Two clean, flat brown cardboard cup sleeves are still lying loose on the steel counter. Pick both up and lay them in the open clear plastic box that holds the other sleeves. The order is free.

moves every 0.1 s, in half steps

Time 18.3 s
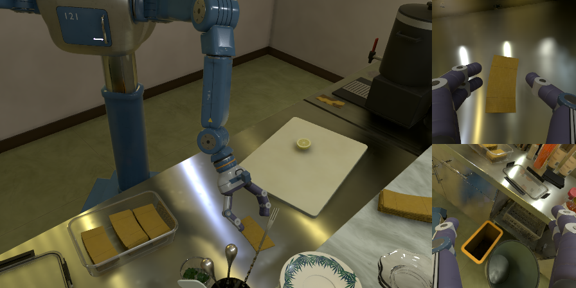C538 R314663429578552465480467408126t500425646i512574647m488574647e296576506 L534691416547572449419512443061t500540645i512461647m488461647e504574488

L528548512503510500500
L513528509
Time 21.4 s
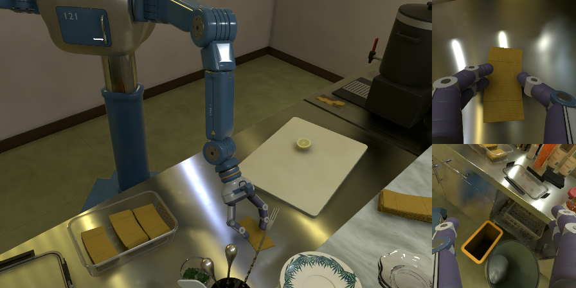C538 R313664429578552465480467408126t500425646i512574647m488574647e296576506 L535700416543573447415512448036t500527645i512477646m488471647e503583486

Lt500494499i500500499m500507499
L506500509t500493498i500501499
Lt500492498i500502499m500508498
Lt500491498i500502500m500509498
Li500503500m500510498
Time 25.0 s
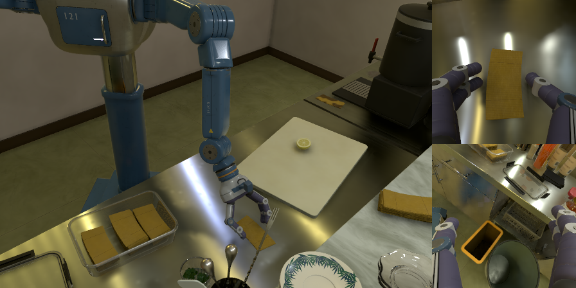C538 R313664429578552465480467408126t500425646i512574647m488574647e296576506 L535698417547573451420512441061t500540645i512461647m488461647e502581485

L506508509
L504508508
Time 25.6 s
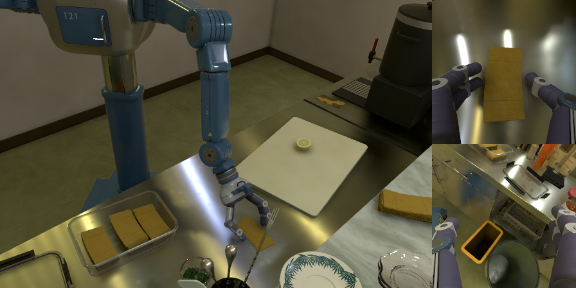C538 R313663429578552464480467408126t500425646i512574647m488574647e296576506 L535700417547573451420512441061t500539645i512461647m488461647e501583484

hold
hold
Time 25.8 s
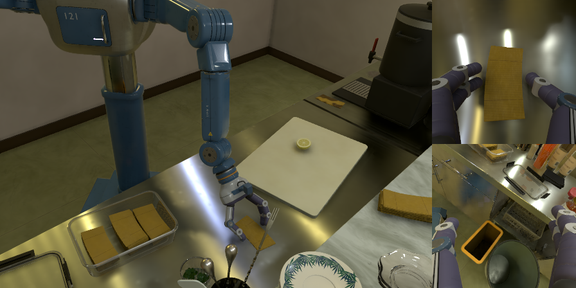C538 R314664429578552465480467408126t500425646i512574647m488574647e296576506 L535700417547573451420512441061t500540645i512461647m488461647e501583485

L506498509
hold
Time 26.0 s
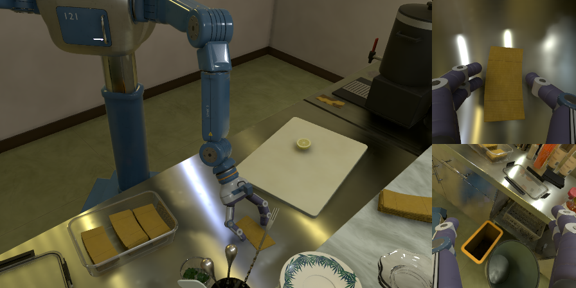C538 R313664429578552465480467408126t500425646i512574647m488574647e296576506 L535700417547573451420512441061t500540645i512461647m488461647e501583485

hold
Lt500493500i500507500m500507500
Lt500488500i500512500m500512500
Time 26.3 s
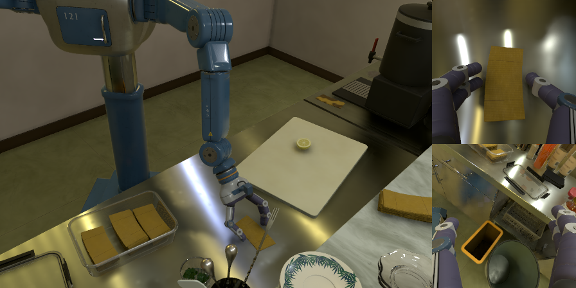C538 R313664429578552465480467408126t500425646i512574647m488574647e296576506 L535700417547573451420512441060t500539645i512462647m488462647e501583485

Lt500488500i500512500m500512500
Lt500492500
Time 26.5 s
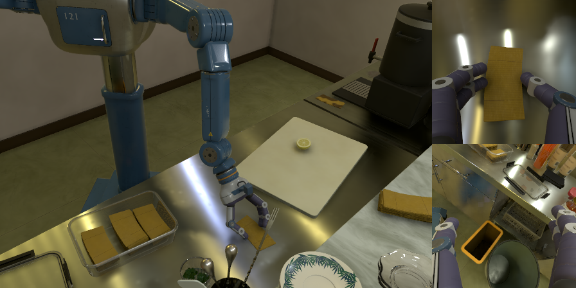C538 R313664429578552465480467408126t500425646i512574647m488574647e296576506 L535700417547573451420512441043t500531646i512470647m488470647e501583485

Lt500496499i500504499
Lt500493498i500505498m500506498
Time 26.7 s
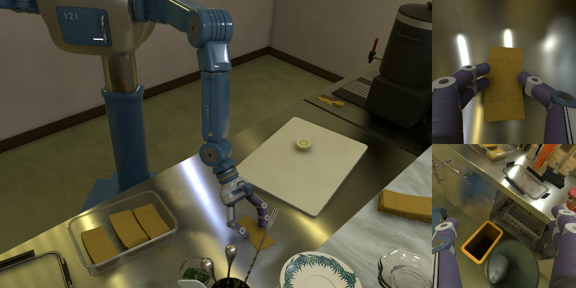C538 R313664429578552465480467408126t500425646i512574647m488574647e296576506 L535700417547573451420512441039t500528646i512473647m488472647e501583485

Lt500495499i500503499m500504499
L506500509
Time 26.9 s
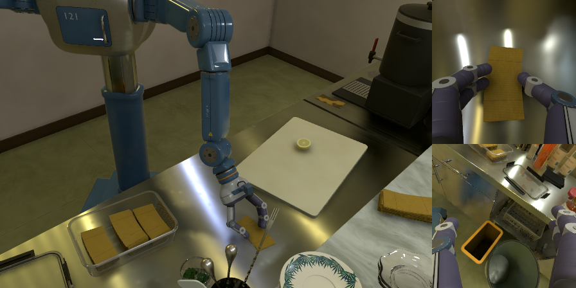C538 R313664429578552465480467408126t500425646i512574647m488574647e296576506 L535700417547573451420512441037t500528645i512476646m488471647e501583485

Lt500497499i500499500m500504499
hold
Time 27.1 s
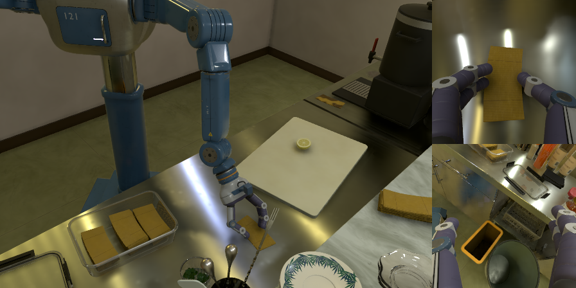C538 R313664429578552465480467408126t500425646i512574647m488574647e296576506 L535700417547573451420513441037t500528645i512476646m488471647e501583484

Lm500505499
L504500508t500496499
Lt500495499i500501500
Lt500494499i500502500m500506499
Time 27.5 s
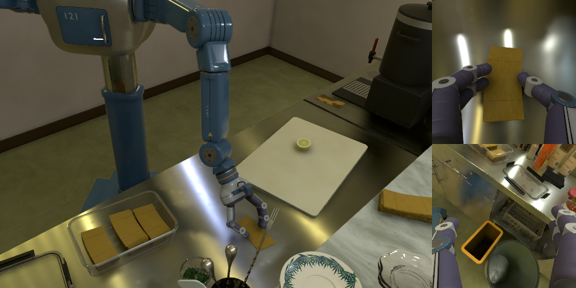C538 R313664429578552465480467408126t500425646i512574647m488574647e296576506 L535700417547573451420513441037t500527645i512475646m488471647e501583484

Lt500493499i500503500m500507499
L505500511t500493498i500503499m500508498
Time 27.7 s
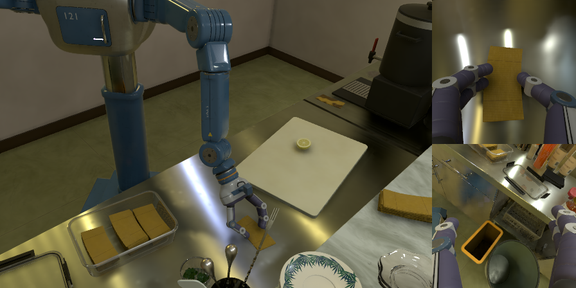C538 R313664429578552465480467408126t500425646i512574647m488574647e296576506 L535700417547573451420513441036t500527645i512477646m488470647e501583484

Lt500492498i500503499m500509498
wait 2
L503488510500498500500
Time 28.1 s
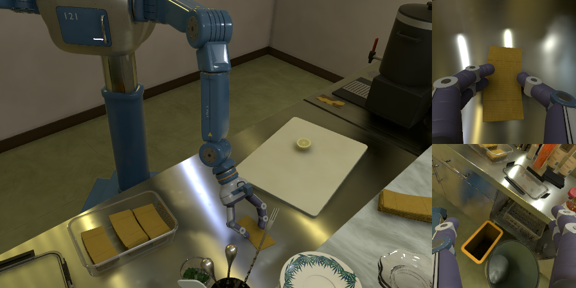C538 R313664429578552465480467408126t500425646i512574647m488574647e296576506 L535700417547573451420513441035t500527645i512479645m488470647e501583484

L500478510500496500500
L491462509500494497500t500494498i500499500m500508498
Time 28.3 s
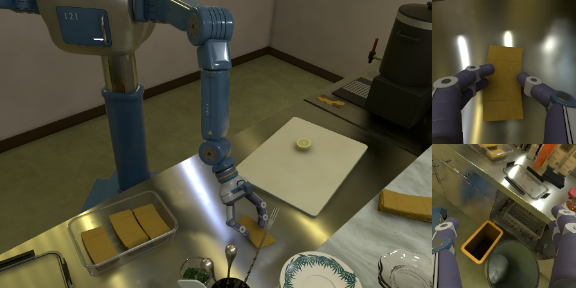C538 R314664429578552465480467408126t500425646i512574647m488574647e296576506 L534698417547573451420512441035t500527645i512479645m488470647e501581485

L478452507500492497500t500497499i500497501m500506499
L458444504500492500500t500498499i500496501m500505499
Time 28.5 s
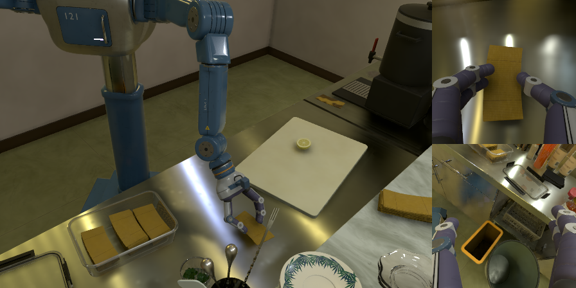C538 R314663429578552465480467408126t500425646i512574647m488574647e296576506 L532693416549573452422512439035t500527645i512479645m488470647e500577485

L442442503
L426444501503498500500
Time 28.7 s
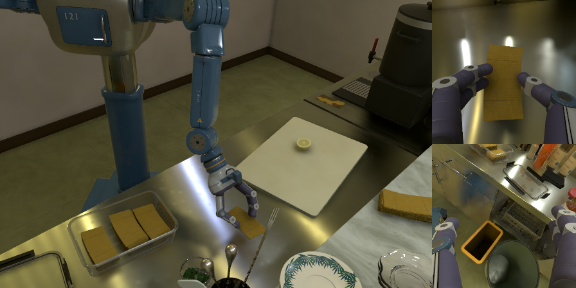C538 R314664429578552465480467408126t500425646i512574647m488574647e296576506 L525687416550573453423512437037t500527645i512476646m488470647e497571485

L416450502504500501500
L410456503504502501500t500496499m500506499
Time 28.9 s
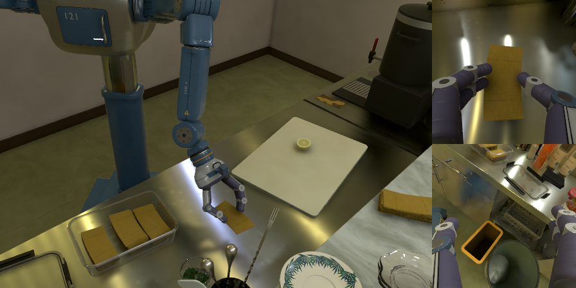C538 R314664429578552465480467408126t500425646i512574647m488574647e296576506 L516682415549574454423512437037t500527645i512476646m488470647e491565484

L406460502503504502500i500501500
L403468502503506502500t500494499i500502500m500507499
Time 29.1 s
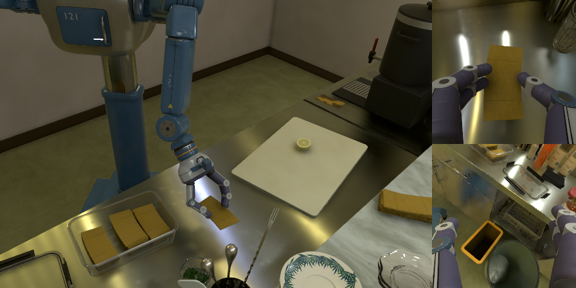C538 R313664429578552465480467408126t500425646i512574647m488574647e296576506 L505678414548575454422513439037t500527645i512476646m488470647e482561483

L403474502503506500500t500493498i500503499m500508498
L402480504503508500500t500492498i500503499m500509498
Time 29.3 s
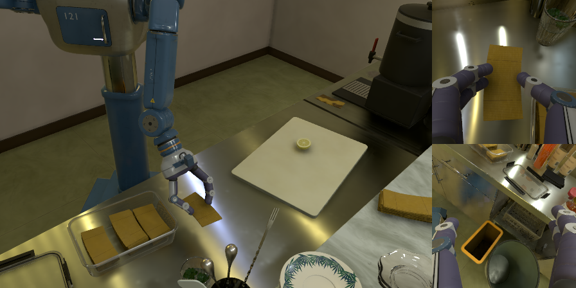C538 R314664429578552465480467408126t500425646i512574647m488574647e296576506 L494675414547575454421513441036t500527645i512477645m488470647e472557482

L401484501500508500500
L400492500499508502500
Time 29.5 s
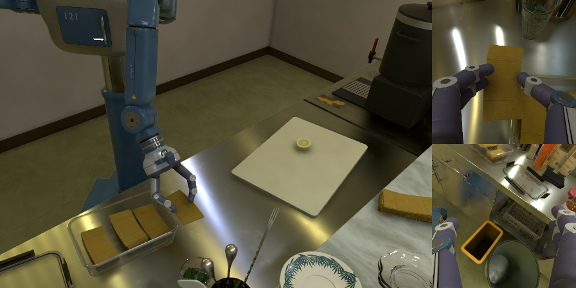C538 R313664429578552465480467408126t500425646i512574647m488574647e296576506 L483673413546575452419514443035t500527645i512479645m488470647e460555483

L398500502499510502500
L401512501497510500500
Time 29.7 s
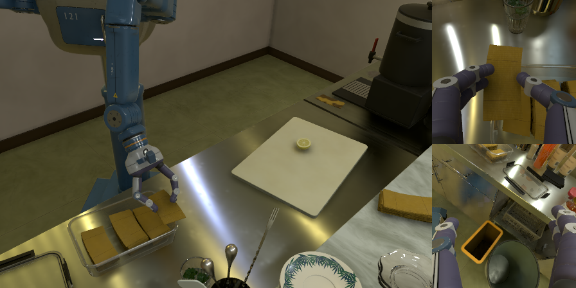C538 R313664429578552465480467408126t500425646i512574647m488574647e296576506 L472673413544575451417513446035t500527645i512479645m488470647e450556484

L404524501497506500500
L416538502497504500500
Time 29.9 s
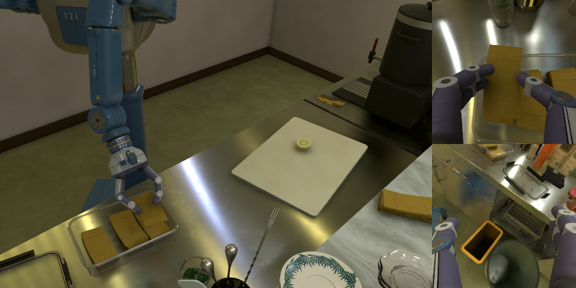C538 R313664429578552464480467408126t500425646i512574647m488574647e296576506 L462675412543574449416513447035t500527645i512479645m488470647e439559484

L430548502496502502500t500494498i500499500m500509498
L454552502497498500500t500495499i500499501m500508499
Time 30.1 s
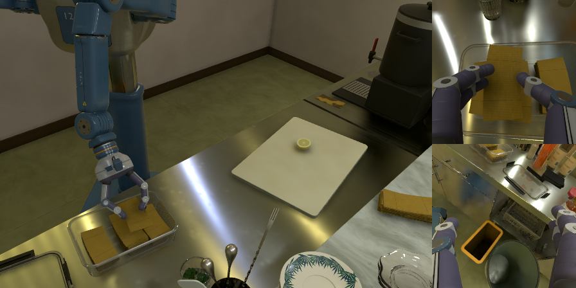C538 R313664429578552465480467408126t500425646i512574647m488574647e296576506 L454680411543574448416512448035t500527645i512479645m488470647e433564484

L477548505t500498500i500496501m500505499
L493536507500498500500
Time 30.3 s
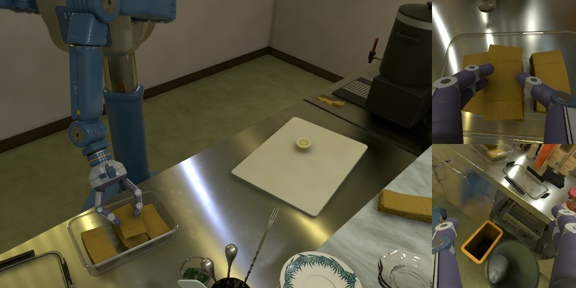C538 R313664429578552465480467408126t500425646i512574647m488574647e296576506 L450686411544574448416513447036t500527645i512478645m488470647e431570483

L497522508499498502500
L500510507
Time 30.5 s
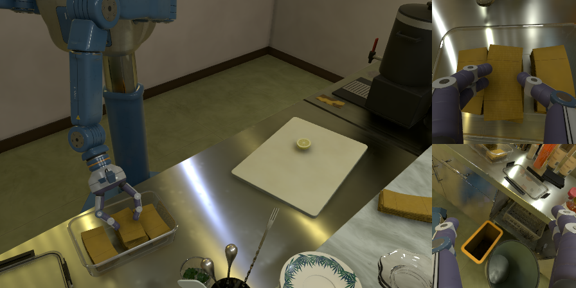C538 R314664429578552465480467408126t500425646i512574647m488574647e296576506 L450689411544574449417512446037t500527645i512476646m488470647e431572483

hold
L503498507498500499500
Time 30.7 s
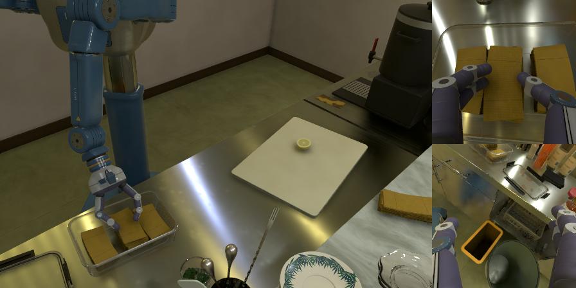C538 R313664429578552465480467408126t500425646i512574647m488574647e296576506 L450689411544574449417512446037t500527645i512475646m488471647e431573482

hold
hold
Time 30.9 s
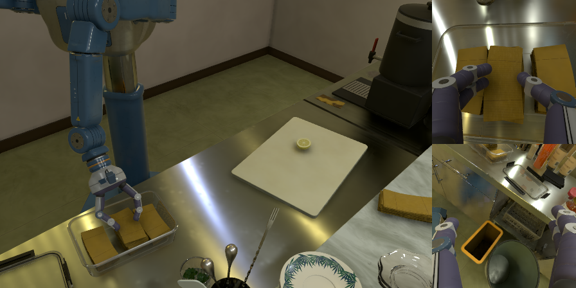C538 R313664429578552465480467408126t500425646i512574647m488574647e296576506 L450689411545573449417512445037t500527645i512475646m488471647e431573482

hold
L499500504
L498502503
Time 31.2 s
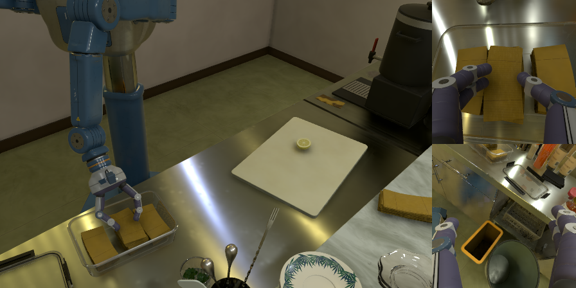C538 R313664429578552465480467408126t500425646i512574647m488574647e296576506 L450689411545573449417512445037t500527645i512475646m488471647e431573482

L499506504
L501506506
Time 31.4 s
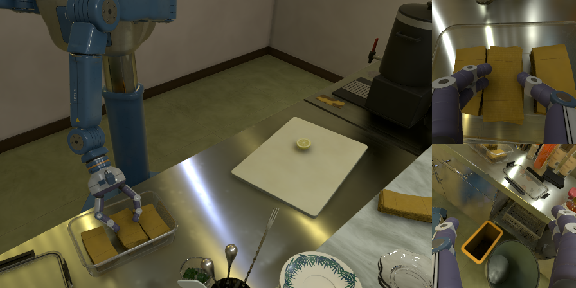C538 R313664429578552465480467408126t500425646i512574647m488574647e296576506 L450690411545573448417512445037t500527645i512475646m488470647e431574482

L501498506t500497499m500505499
Li500501500
